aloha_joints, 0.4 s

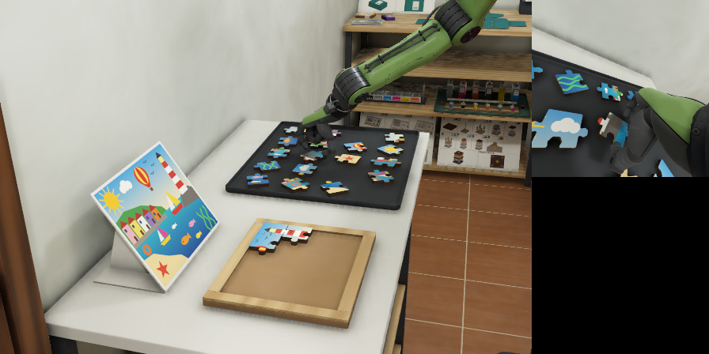R joints -10 38 72 -54 84, 336 -549 18, 1 -1 -100, 27 -96 1, 33, tips 15 13 110, 15 80 111, 6 43 74, -10 40 66. Torso joints 894. Base. Camera 1118 753 623, -40 -82 -40, -89 45 -3
[-0.177, 0.664, 1.255, -0.945, 1.462, 0.35, 0.015, 0.013, 0.110, 0.015, 0.080, 0.111, 0.006, 0.043, 0.074, -0.010, 0.040, 0.066, 0.894, 0.000, 0.000, 0.000]

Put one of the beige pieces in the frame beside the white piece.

[-0.149, 0.645, 1.198, -0.917, 1.441, 0.35, 0.015, 0.013, 0.110, 0.015, 0.080, 0.111, 0.006, 0.044, 0.074, -0.010, 0.040, 0.066, 0.894, 0.000, 0.000, 0.000]
